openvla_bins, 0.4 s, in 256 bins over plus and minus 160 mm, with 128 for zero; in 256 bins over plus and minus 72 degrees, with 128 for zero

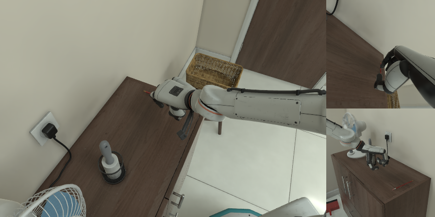R 14 5 865, -3 34 94, -76 -62 20, 12, tips 24 43 154, 25 90 156, 9 62 105, -14 57 93, -31 55 85. Camera 797, 3 -60 -80

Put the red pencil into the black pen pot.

132 110 170 111 156 173 19 128 130 129 128 129 129 128 128 129 128 128 128 128 128 128
